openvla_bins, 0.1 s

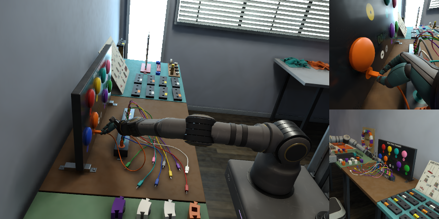R -270 97 1120, -84 48 25, -1 -48 88, 0, tips 12 31 104, 13 49 106, 6 37 58. Base. Camera 734, 12 -87 -48

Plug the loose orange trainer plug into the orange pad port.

137 123 125 128 127 127 30 128 128 128 128 128 128 128 128 128 128 128 128
